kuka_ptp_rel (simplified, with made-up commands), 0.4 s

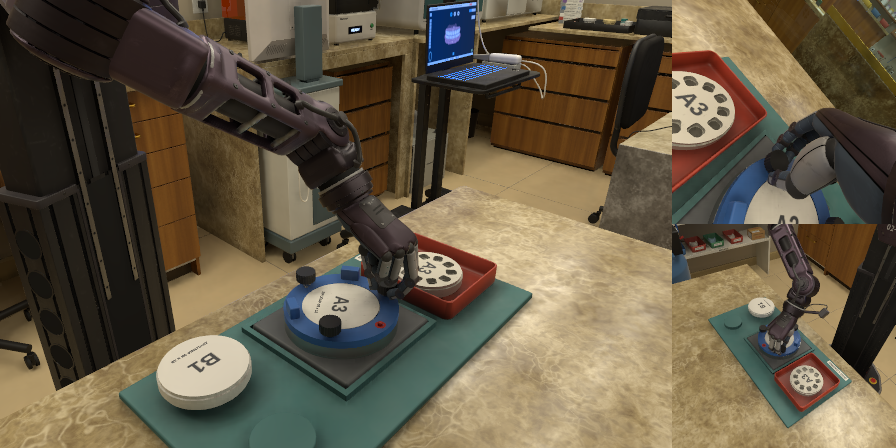R joints 83 37 -119 97 36 -56 98, 544 -145 65, -2 0 -100, 99 -16 -2, 15, tips 10 25 104, 21 54 105, 4 51 104, -8 34 50, -18 33 45. Torso joints 780. Base. Camera 699 -678 427, -34 82 -45, 92 39 0

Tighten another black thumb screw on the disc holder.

PTP_REL {A1 2.18, A2 -15.03, A3 -4.03, A4 -14.30, A5 23.14, A6 -20.31, A7 33.60}
GRIP(2.6)
SET_thumb({thumb_x -0.4, thumb_y -14.3, thumb_z 6.1})
SET_index({index_x 0.6, index_y 6.6, index_z 3.1})
SET_middle({middle_x 0.1, middle_y 7.0, middle_z 3.0})
SET_ring({ring_x 0.1, ring_y 0.9, ring_z -2.1})
SET_little({little_x -0.4, little_y 1.2, little_z -2.0})
